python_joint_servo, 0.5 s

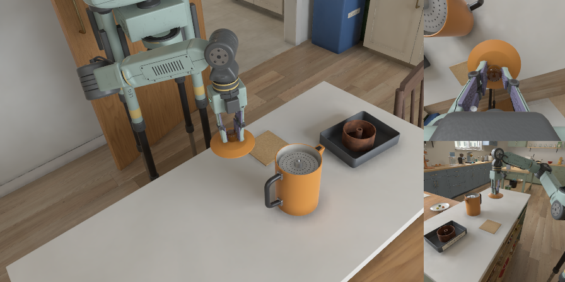R joints 53 110 -70 100 -66 104 -118, 684 13 198, 0 0 -100, -14 -99 0, 28. Torso joints 608. Base. Camera 1391 -292 854, -71 25 -66, 42 90 -12
arm.servo_j([0.924, 1.917, -1.228, 1.751, -1.156, 1.820, -2.056])
arm.gripper.move(0.028)
torso.move(0.608)
base.move(0.000, 0.000, 0.000)

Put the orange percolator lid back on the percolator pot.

arm.servo_j([0.543, 1.975, -1.360, 1.290, -1.229, 1.866, -2.156])
arm.gripper.move(0.000)
